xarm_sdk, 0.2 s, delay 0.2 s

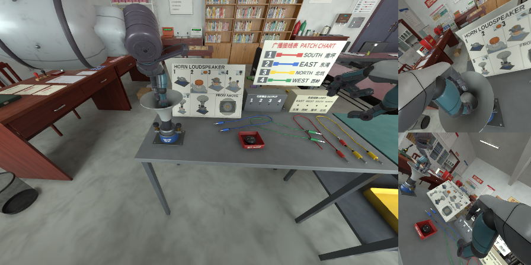R 660 -357 1076, 41 19 -89, 69 57 44, 38, tips 22 18 144, 22 98 145, 9 54 93. L 721 229 1016, -1 -2 -100, -87 -49 1, 35, tips 22 -30 153, 30 -86 155, 5 -86 154. Base. Camera 251 12 1273, 74 11 -66, 14 -99 0
right.set_servo_cartesian([660.3, -357.3, 1076.4, 153.7, 6.2, 126.7])
right.set_gripper_position(270)
right.move_thumb(21.7, 18.0, 143.8)
right.move_index(22.3, 98.1, 145.0)
right.move_middle(8.7, 54.2, 92.8)
left.set_servo_cartesian([720.9, 229.4, 1016.1, 179.2, -0.8, -60.9])
left.set_gripper_position(252)
left.move_thumb(21.8, -30.1, 153.0)
left.move_index(29.9, -86.1, 154.5)
left.move_middle(5.4, -85.7, 154.4)
base.move(0.0, 0.0, 0.0)

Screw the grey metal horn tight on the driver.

right.set_servo_cartesian([660.7, -357.4, 1075.9, 153.6, 6.2, 126.8])
right.move_thumb(21.6, 18.7, 143.8)
right.move_index(21.8, 98.4, 145.0)
right.move_middle(8.7, 54.2, 92.9)
left.set_servo_cartesian([723.5, 231.5, 1014.4, 180.0, 0.5, -10.3])
left.set_gripper_position(237)
left.move_thumb(21.7, -34.2, 152.5)
left.move_index(29.9, -83.5, 154.0)
left.move_middle(5.4, -85.1, 154.3)
